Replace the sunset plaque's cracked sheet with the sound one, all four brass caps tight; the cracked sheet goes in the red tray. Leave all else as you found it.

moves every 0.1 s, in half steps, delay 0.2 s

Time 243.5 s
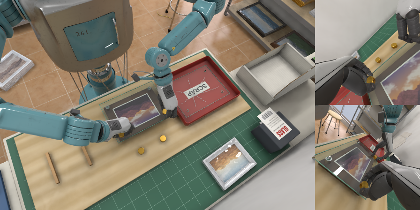C563 R479672310499600499595501531017t515531624i524563625m506563625e389605312 L521671334500600500462500592017t516469624i524437626m506438625e557599412

hold
hold
R501498498500512500500 L500500500502518501500
R501498498501524498500t505523491i497489496m499489495 L500500500502536501500t500478492i498514495m500509496
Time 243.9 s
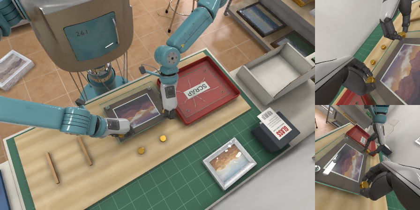C563 R479672310499600500598501518016t514531624i525562625m506563625e388603312 L521671334500600500475500597017t517470624i524437626m506438625e557599413

R500498500499528497500t505525491i497488496m499488495 L502498501500544500500t500476491i498515495m500510495
R501498498498528499500t506526491 L500498500499542502500
R501498498500518500500i497487496e503478502 L500498500499528502500
hold
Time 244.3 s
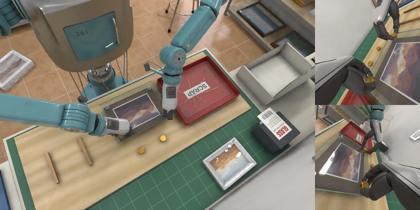C563 R479672310500600500600500503016t513532624i524562625m506562625e388599313 L521672335500600500499500600016t517469624i524438626m506438625e559598417

hold
hold
Rt504513496i499493498m500493497 Lt499488496i498508498m500505498
Rt500500499i500499500m500499500 Lt500501500i500501500m500501500
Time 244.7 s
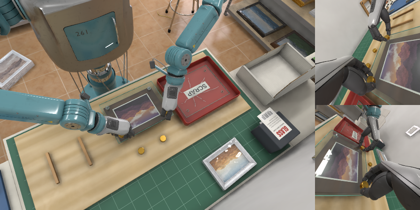C563 R480672310500600500600500498016t513532624i524563625m506563625e388598313 L521671334500600500507500600016t517469624i524437626m506438625e559598417

Rt500499500i500501500m500501500 Li500499500m500499500
Rt500499500i500502500m500502500 Lt500501500i500499500m500498500
Rt500499500i500503500m500502500 Lt500501500i500498500m500497500
Rt500499500i500503500m500503500 Lt500502500i500498500m500497500
Rt501492500i499508500m500508500 Lt499509500i500491499m500491500
Rt502489500i499509500m500510500 Lt498511500i499490499m500490500
Rt502491500m500507500 Lt498508500
